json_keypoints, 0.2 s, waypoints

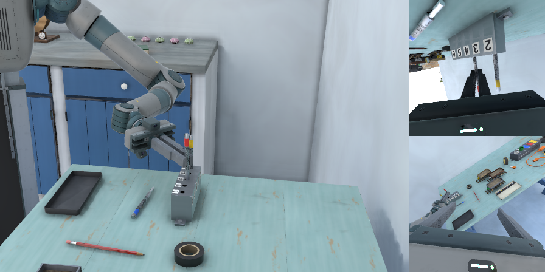R 606 -120 344, 58 54 -61, 34 -84 -42, 128. L 742 380 119, 95 27 -12, -28 96 0, 9. Camera 1705 -50 613, -83 41 -38, 44 90 2
{"right": {"points": [536.2, -184.4, 417.8, 580.3, -57.3, 375.4, 630.8, -181.8, 313.3]}, "left": {"points": [627.9, 347.6, 133.2, 738.4, 394.4, 119.0, 746.4, 366.6, 118.9]}}

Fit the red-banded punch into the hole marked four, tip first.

{"right": {"points": [537.0, -184.4, 417.0, 581.1, -57.4, 374.6, 631.5, -181.9, 312.4]}, "left": {"points": [628.8, 347.4, 110.6, 740.3, 389.9, 94.2, 745.8, 370.7, 94.1]}}
